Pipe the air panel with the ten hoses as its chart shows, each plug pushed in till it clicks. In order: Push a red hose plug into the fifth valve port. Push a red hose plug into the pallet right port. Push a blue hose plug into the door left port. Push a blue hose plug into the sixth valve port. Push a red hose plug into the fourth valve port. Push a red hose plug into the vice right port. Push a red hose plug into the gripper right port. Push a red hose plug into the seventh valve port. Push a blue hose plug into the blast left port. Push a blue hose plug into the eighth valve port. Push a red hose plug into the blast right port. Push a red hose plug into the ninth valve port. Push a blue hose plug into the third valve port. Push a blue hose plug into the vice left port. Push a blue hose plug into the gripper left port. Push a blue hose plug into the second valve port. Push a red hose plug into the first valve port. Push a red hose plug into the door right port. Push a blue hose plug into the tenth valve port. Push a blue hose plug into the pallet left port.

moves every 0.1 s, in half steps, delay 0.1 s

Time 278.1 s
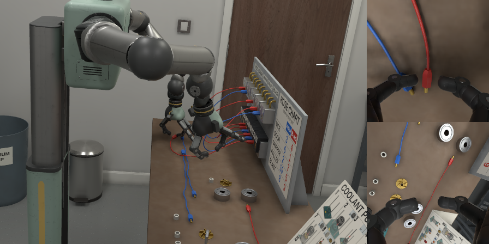C520 R538644584527595515580469552026t500477629i523601631m500521630r477603629e489556508 L509700755504600500406504535026t500523629i523397629m500479631r477397629e457579786

L475500508
L468498510
L467498511
L477494509
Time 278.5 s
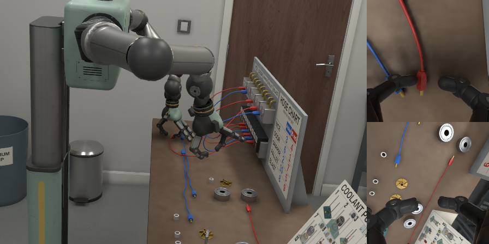C520 R538643584527595515580469552026t500477629i523601631m500521630r477603629e489556508 L503701757504600500406504535026t500523629i523397629m500479631r477397629e453577787

L490488503
L502474496
L510466494
L507476496
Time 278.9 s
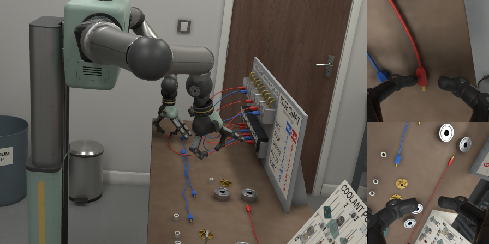C520 R538643584527595515580469552026t500477629i523601631m500521630r477603629e490556508 L503697758505600500407504535026t500523629i523397629m500479631r477397629e451575787

L501490497
hold
hold
hold
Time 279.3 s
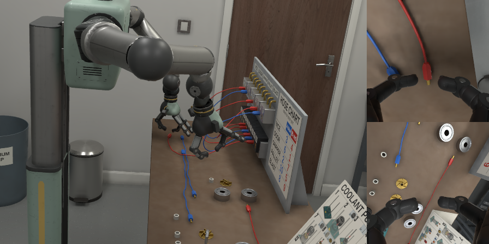C520 R538643584527595515580469552026t500477629i523601631m500521630r477603629e490556508 L503695758504600500406504535026t500523629i523397629m500479631r477397629e451575787

hold
L499498498
L500498496
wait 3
L499504498499496498500
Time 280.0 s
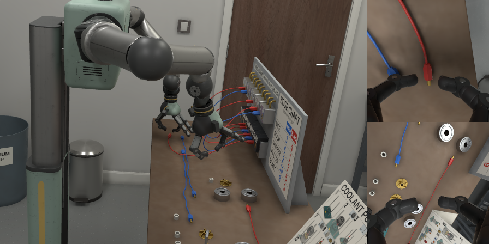C520 R538643584527595515580469552026t500477629i523601631m500521630r477603629e490556508 L503695757504600500406504535026t500523629i523397629m500479631r477397629e451575787

L499508498499490498500
L499514498500484500500
L500518496500480500500
L501520495500482500500
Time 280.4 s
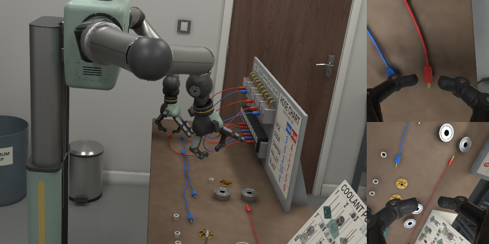C520 R538643584527595515580469552026t500477629i523601631m500521630r477603629e489556508 L504697757505600500404504527026t500523629i523397629m500479631r477397629e453577787

L501520497502488499500
L499520498502494499500
L497520499t500499500m500501500
L497514499t500495500m500504500
